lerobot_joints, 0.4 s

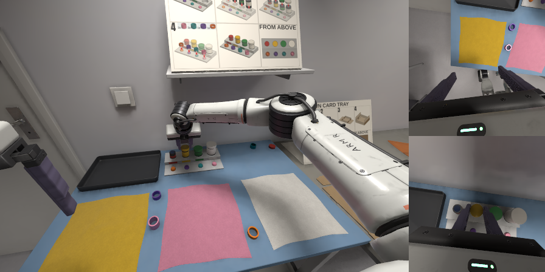R joints 98 22 -109 65 -104 64 65, 703 -191 80, 48 -13 -87, -26 -97 0, 39. L joints 123 45 -98 107 -63 98 -117, 398 189 240, 0 0 -100, 0 -100 0, 128. Torso joints 299. Base. Head -25 32. Camera 151 -38 490, 77 -36 -53, -42 -91 0
{"right_j1.pos": 97.7, "right_j2.pos": 21.5, "right_j3.pos": -108.6, "right_j4.pos": 65.1, "right_j5.pos": -104.3, "right_j6.pos": 64.1, "right_j7.pos": 65.4, "right_grip.pos": 30, "left_j1.pos": 123.2, "left_j2.pos": 44.6, "left_j3.pos": -98.0, "left_j4.pos": 107.4, "left_j5.pos": -63.0, "left_j6.pos": 97.7, "left_j7.pos": -116.9, "left_grip.pos": 100, "t1.pos": 298.9, "forward.pos": 0.0, "left.pos": 0.0, "turn_left.pos": 0.0, "pan.pos": -24.9, "tilt.pos": 32.0}

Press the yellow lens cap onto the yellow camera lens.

{"right_j1.pos": 96.9, "right_j2.pos": 21.3, "right_j3.pos": -108.7, "right_j4.pos": 64.6, "right_j5.pos": -104.7, "right_j6.pos": 63.4, "right_j7.pos": 65.4, "right_grip.pos": 0, "left_j1.pos": 123.1, "left_j2.pos": 44.5, "left_j3.pos": -98.1, "left_j4.pos": 107.2, "left_j5.pos": -63.0, "left_j6.pos": 97.7, "left_j7.pos": -117.0, "left_grip.pos": 100, "t1.pos": 298.8, "forward.pos": -0.1, "left.pos": 0.0, "turn_left.pos": 0.0, "pan.pos": -24.7, "tilt.pos": 32.1}
